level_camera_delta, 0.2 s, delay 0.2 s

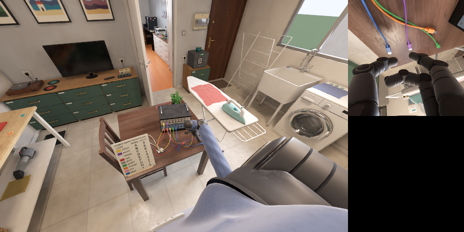R 231 899 691, 47 84 28, -11 -26 96, 4, tips 0 -32 171, 15 16 178, -15 -26 121. Base. Camera 1737, 0 69 72, 100 0 0

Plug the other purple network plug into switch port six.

R500504506470458479498t500502499i500500500m500500498 B500500500
